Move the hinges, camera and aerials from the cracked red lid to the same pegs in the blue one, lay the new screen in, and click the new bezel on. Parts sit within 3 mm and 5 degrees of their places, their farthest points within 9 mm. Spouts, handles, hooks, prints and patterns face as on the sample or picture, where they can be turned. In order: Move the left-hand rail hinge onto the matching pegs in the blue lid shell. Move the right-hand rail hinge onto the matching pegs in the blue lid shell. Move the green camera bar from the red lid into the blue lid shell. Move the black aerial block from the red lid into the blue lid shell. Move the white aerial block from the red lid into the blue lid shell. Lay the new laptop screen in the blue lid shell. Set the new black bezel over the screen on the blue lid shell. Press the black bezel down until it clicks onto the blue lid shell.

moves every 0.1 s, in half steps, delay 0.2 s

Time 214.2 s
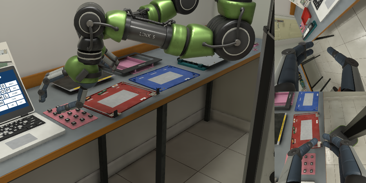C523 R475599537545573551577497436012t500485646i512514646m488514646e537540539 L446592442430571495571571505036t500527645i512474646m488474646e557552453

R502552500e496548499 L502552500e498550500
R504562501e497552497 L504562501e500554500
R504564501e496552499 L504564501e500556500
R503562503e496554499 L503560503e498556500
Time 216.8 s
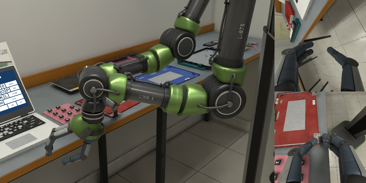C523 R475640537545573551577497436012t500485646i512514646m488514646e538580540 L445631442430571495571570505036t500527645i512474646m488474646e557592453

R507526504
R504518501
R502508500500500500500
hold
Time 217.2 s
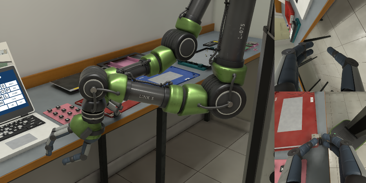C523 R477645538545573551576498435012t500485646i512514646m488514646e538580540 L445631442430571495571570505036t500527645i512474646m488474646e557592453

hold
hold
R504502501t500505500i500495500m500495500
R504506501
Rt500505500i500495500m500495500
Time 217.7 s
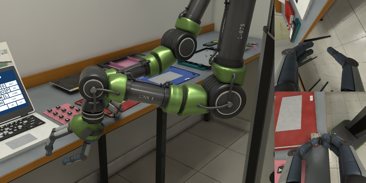C523 R477645538545573551576498435011t500486646i512513647m488513647e538580540 L445631442430571495571570505036t500527645i512474646m488474646e557592453

Rt500505500i500495500m500495500
Rt500505500i500495500m500495500
R501496502t500501500i500499500m500499500
R501484502t500507496i500495497m500495497
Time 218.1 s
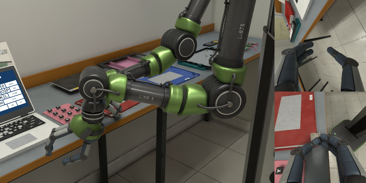C523 R478646538545573551576498435000t500491646i512508647m488508647e538580540 L445631442430571495571570505036t500527645i512474646m488474646e557592453

R501470502t500515491i500489494m500489494
R502450500t500520488i500485492m500485492
R504440501t500518490
R504448501m500485493
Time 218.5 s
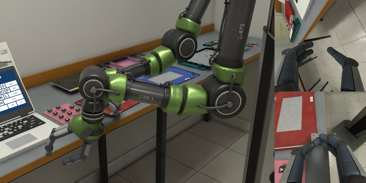C523 R478642538545573551576498435000t500493644i512506646m488507646e539581540 L445631442430571495571570505036t500527645i512474646m488474646e557592453

R502466500
hold
hold
hold
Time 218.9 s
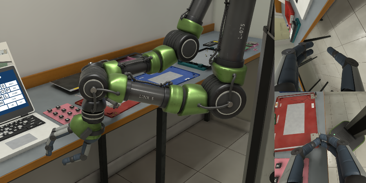C523 R478636538545573551576498435000t500494644i512506646m488507646e540582541 L445631442430571495571570505036t500527645i512474646m488474646e557592453

L502498500
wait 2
R518492521
R533486541500502500500
R557488571500504500500
R572492593498506500500
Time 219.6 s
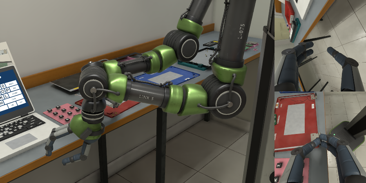C523 R479635539545573551576498435000t500494644i512506646m488507646e542583543 L445631442430571495571570505036t500527645i512474646m488474646e557592453

R584498611498506500500
R589500616498506500500
R591500617500506498500
R591500617500508498500
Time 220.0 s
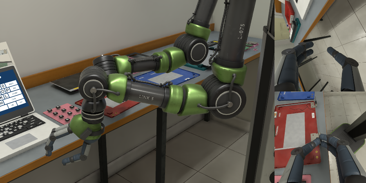C523 R490634554547574548574497433000t500494644i512506646m488507646e557589553 L445631442430571496571571505036t500527645i512474646m488474646e557592453

R591500617500508498500
R591502617500506500500
R591502617500506500500
R591502617500506500500
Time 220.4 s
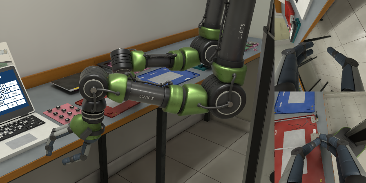C523 R504635572549574546571496430000t500494644i512506646m488507646e573592562 L445631442430571496571570505036t500527645i512474646m488474646e557592453

R591500617500506500500
R590502612500506498500
R578510595
R561518572502504500500
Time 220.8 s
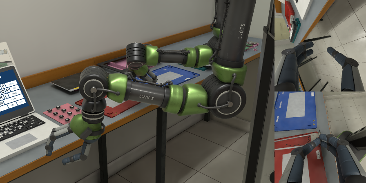C523 R518635591551574543569495428000t500494644i512506646m488507646e589592564 L445631442430571495571571505036t500527645i512474646m488474646e557592453

R537518544502502500500
R517514523
hold
hold
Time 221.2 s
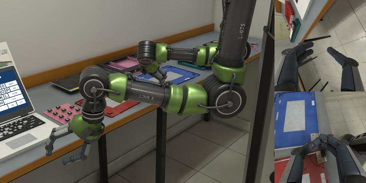C523 R527637602552574542567495426000t500494644i512506646m488507646e596591562 L445631442430571495571571505036t500527645i512474646m488474646e557592453

R502500500
hold
Rt500517491m500484492
hold
R506508499
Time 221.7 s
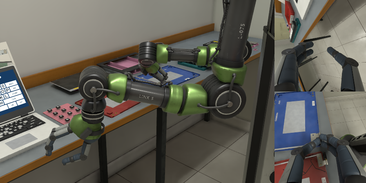C523 R528638603552574543567495426000t500494644i512506646m488507646e596591562 L445631442430571495571571505036t500527645i512474646m488474646e557592453

R513522499498502500500
R517532498
R513532499
R509526498500500502500
R504520499
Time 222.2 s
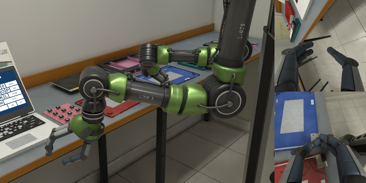C523 R529642603553574542567494426000t500494644i512506646m488507646e597590562 L445631442430571495571570505036t500527645i512474646m488474646e557592453

R504516499
R502512500
R502508500
hold
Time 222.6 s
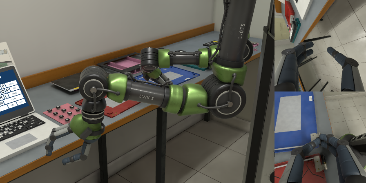C523 R530645603552574542567495426000t500494644i512506646m488507646e598590562 L445631442430571495571570505036t500527645i512474646m488474646e557592453

hold
hold
hold
Rt500508496i500492497m500492496
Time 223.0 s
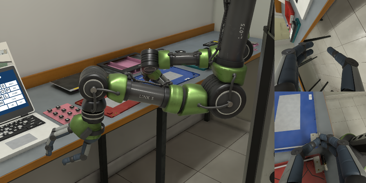C523 R530646603552574542567495426000t500494644i512506646m488507646e598590562 L445631442430571495571570505036t500527645i512474646m488474646e557592453

Rt500501500i500499500m500499500
Rt500499500i500501500m500501500
Rt500498500i500503500m500503500
Rt500497499i500504499m500504499
Rt500495500i500505500m500505500
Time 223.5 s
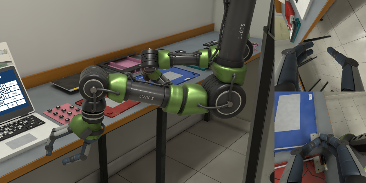C523 R530646603552574542567495426000t500492645i512508646m488508646e598590562 L445631442430571495571570505036t500527645i512474646m488474646e557592453

Rt500495501
Rt500496501i500503501m500503501
hold
hold
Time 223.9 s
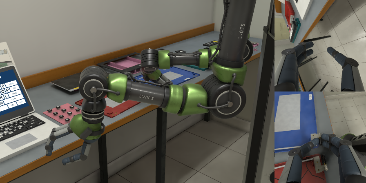C523 R530646603552574542567495426010t500486645i512513646m488513646e598590562 L445631442430571495571570505036t500527645i512474646m488474646e557592453

R502490500t500499500i500501500
R502474500m500501500
R502454500
R502438499
R502440499
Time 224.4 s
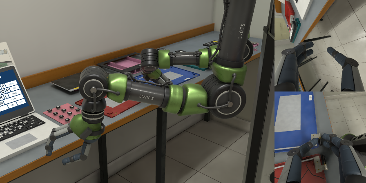C523 R530644603552574542567495426012t500485645i512514646m488514646e598590562 L445631442430571495571570505036t500527645i512474646m488474646e557592453

R500456500
hold
R500490500
hold
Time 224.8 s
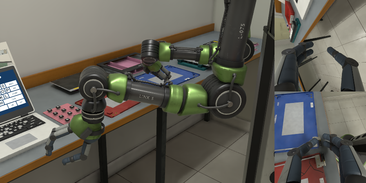C523 R530635603552575542567495426013t500485645i512514646m488514646e599590562 L445631442430571495571571505036t500527645i512474646m488474646e557592453

hold
hold
R493498486500496500500
R480498471502490500500
R465498450504484501500
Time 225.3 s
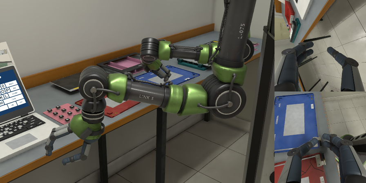C523 R530635603552574542567495426013t500485645i512514646m488514646e598590562 L445631442430571495571570505036t500527645i512474646m488474646e557592453

R455498440506480501500
R458508445504482501500
R469516458502486500500
R483518475502490500500
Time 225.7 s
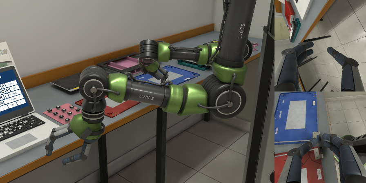C523 R524634595548573548573497432013t500485645i512514646m488514646e595591565 L445631442430571495571570505036t500527645i512474646m488474646e557592453

R493512488
R499506496500498500500
hold
hold
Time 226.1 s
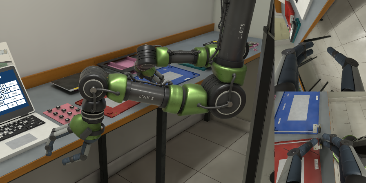C523 R520637591545573551577498436013t500485645i512514646m488514646e594591566 L445631442430571495571570505036t500527645i512474646m488474646e557592453

hold
R507512506
R512526511
R513536513
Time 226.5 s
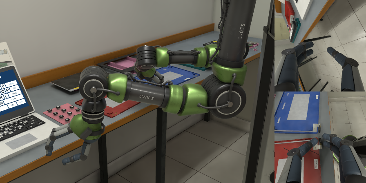C523 R521637591545573551577497436013t500485645i512514646m488514646e594591566 L445631442430571495571570505036t500527645i512474646m488474646e557592453

R512540511
R506538508
R505532503
R502524500
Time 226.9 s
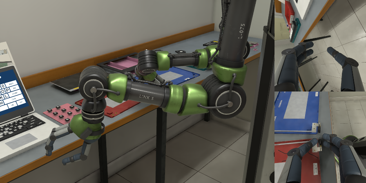C523 R522643593546573551576497436013t500485645i512514646m488514646e595591566 L445631442430571495571570505036t500527645i512474646m488474646e557592453

R502514500
hold
R502502500
hold
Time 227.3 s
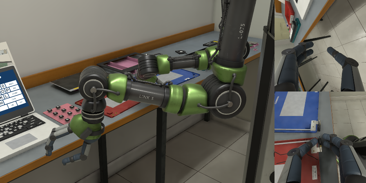C523 R522647593546573551576497436013t500485645i512514646m488514646e595591566 L445631442430571495571570505036t500527645i512474646m488474646e557592453

hold
R502500500t500504500i500495500m500496500
R502502500
Rt500504500i500495500m500495500
Rt500504500i500495500m500495500
Rt500504500i500495500m500495500
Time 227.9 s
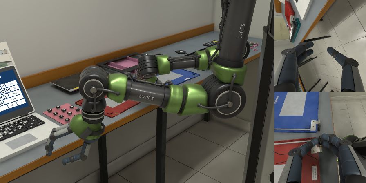C523 R522647593546573551577497436006t500488645i512510647m488511646e595591566 L445631442430571495571570505036t500527645i512474646m488474646e557592453

R500496500t500504500i500495500m500495500
R500484500t500503499i500498499m500498499
R502470500t500510495i500492496m500492496
R502450500t500517490i500487493m500487493
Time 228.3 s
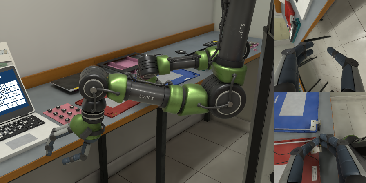C523 R522647593546573551576497436000t500491646i512507647m488508647e595591566 L445631442430571495571570505036t500527645i512474646m488474646e557592453

R502440500t500519489i500485492m500485492
R502448500i500484492m500485493
R502466500
Rt500517491
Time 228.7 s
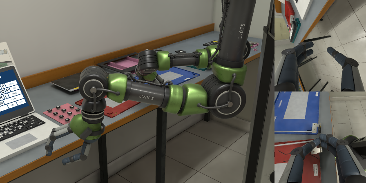C523 R522639593545573551577497436000t500493644i512506646m488506646e596591566 L445631442430571495571571505036t500527645i512474646m488474646e557592453

hold
hold
hold
hold
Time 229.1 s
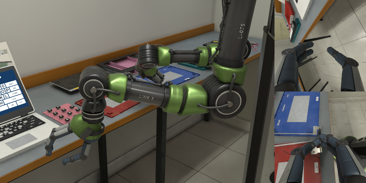C523 R522637593546573551576497436000t500493644i512506646m488506646e596591566 L445631442430571495571570505036t500527645i512474646m488474646e557592453

hold
R519488498500502500500
R542478496498506500500
R578476494496510499500
R607484491495512497500
R628490490495514497500
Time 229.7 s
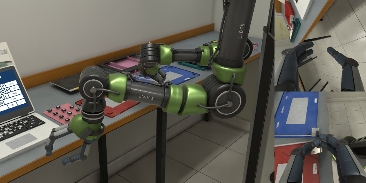C523 R527634593547573549575497434000t500493644i512506646m488506646e600590566 L445631442430571495571570505036t500527645i512474646m488474646e557592453

R637494488495516497500
R641494489493516494500
R636494490493516494500
R622496490495514495500
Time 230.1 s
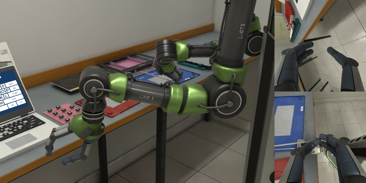C523 R548633591552574543569493428000t500493644i512506646m488506646e616584571 L446631442430571495571571505036t500527645i512474646m488474646e557592453

R601496491497512497500
R567498494497508497500
R538498497
hold
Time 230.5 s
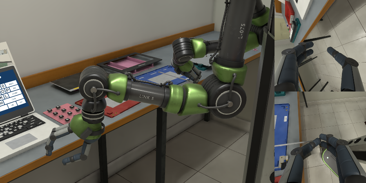C523 R565632589556574537564490424000t500493644i512506646m488506646e628577576 L446631442430571495571571505036t500527645i512474646m488474646e557592453

hold
hold
hold
hold
hold
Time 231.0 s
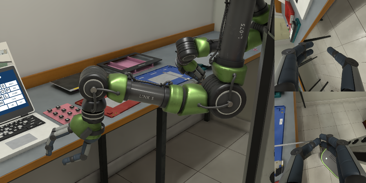C523 R567632589557574536564489424000t500493644i512506646m488506646e629576576 L445631442430571495571571505036t500527645i512474646m488474646e557592453

R500500500
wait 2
B500496500
B499486500
B496472500
B494459500
B493449500
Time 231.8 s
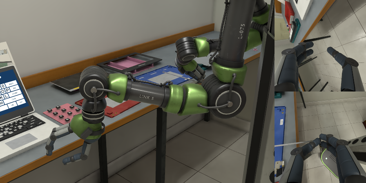C523 R568632592557574537564489424000t500493644i512506646m488506646e631576582 L446632445430571496571570505036t500527645i512474646m488474646e558592459

B493442500
B493441499
B493445499
B494453500
